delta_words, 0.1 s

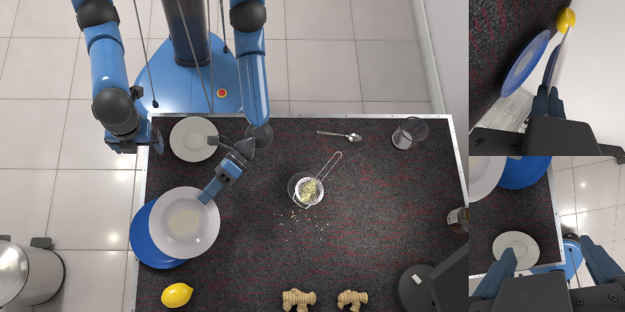R -233 882 334, 0 100 0, -100 0 0, 94. L -76 981 228, -66 24 -71, 11 -90 -41, 4. Camera 1076, 0 94 33, 100 0 0

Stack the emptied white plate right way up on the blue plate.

R right 0 L left 29 down 10 near 7 tipnear 4 cw 2 tipright 8 close 4
